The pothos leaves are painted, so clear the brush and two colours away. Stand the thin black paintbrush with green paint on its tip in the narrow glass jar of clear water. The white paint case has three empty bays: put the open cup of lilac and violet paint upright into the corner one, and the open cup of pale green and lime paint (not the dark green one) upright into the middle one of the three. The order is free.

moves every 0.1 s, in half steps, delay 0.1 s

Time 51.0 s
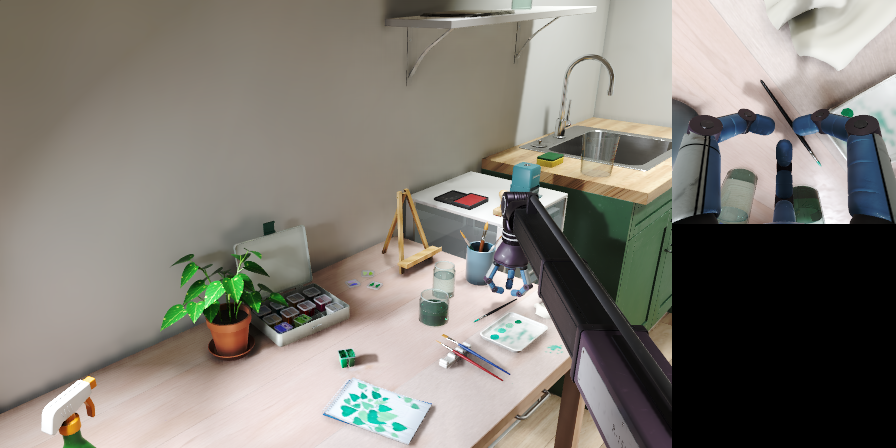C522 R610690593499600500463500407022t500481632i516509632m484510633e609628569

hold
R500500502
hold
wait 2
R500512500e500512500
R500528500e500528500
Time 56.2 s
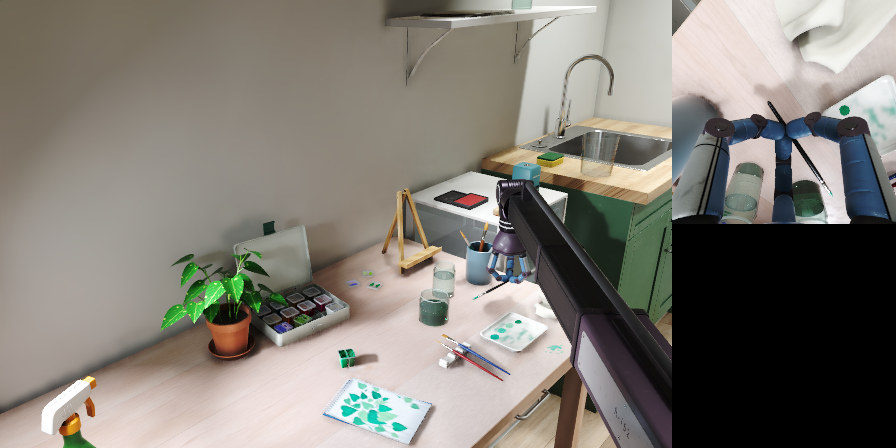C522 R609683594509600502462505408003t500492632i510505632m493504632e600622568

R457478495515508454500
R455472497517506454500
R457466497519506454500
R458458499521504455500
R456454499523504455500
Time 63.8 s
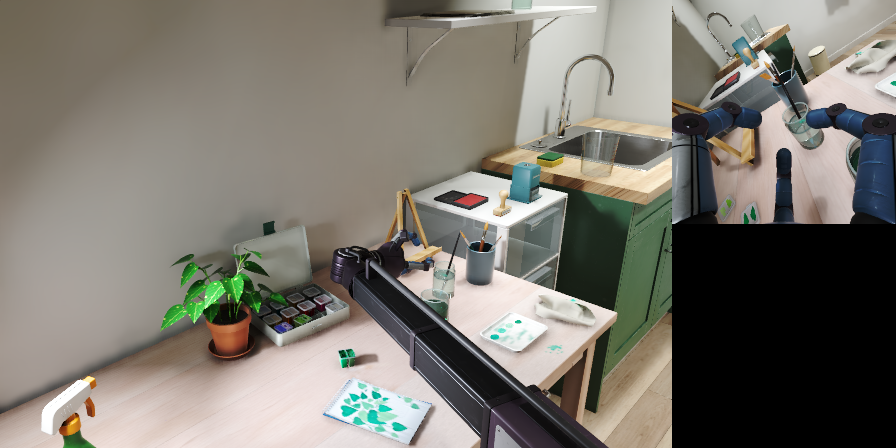C522 R552664595580518557517585450050t500467634i529517634m471516634e513653537

hold
hold
hold
hold
hold
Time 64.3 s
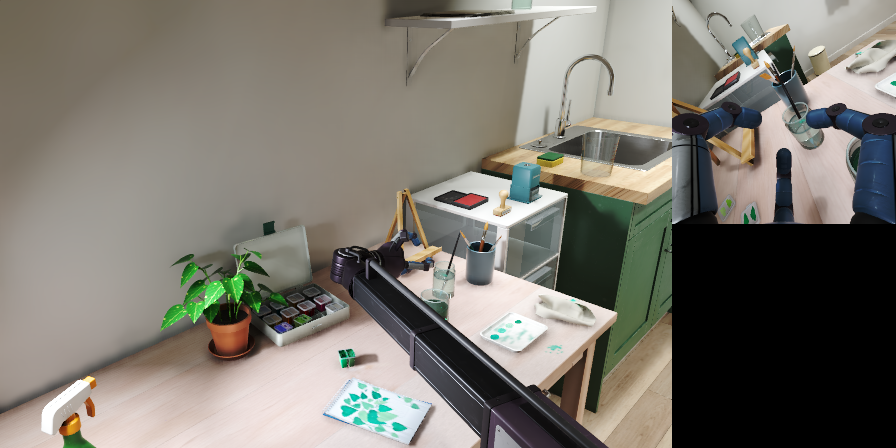C522 R552664595580518557517585450050t500467634i529517634m471516634e513653537

hold
hold
hold
hold
hold
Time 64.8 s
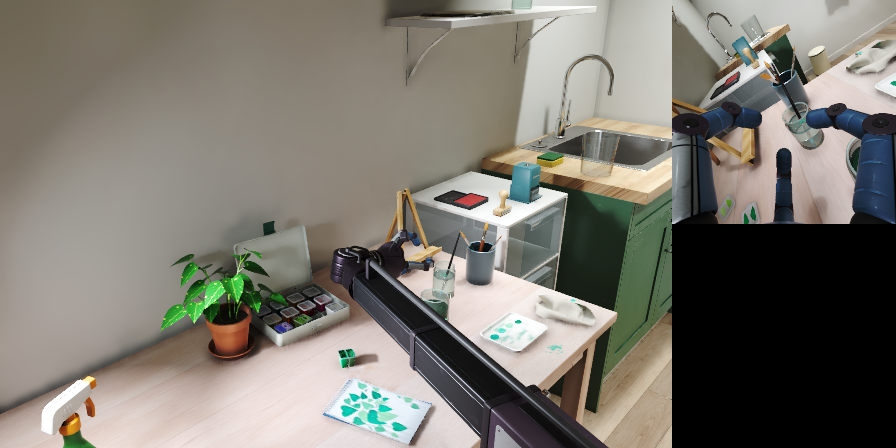C522 R552664595580518557517585450050t500467634i529517634m471516634e513653537

done
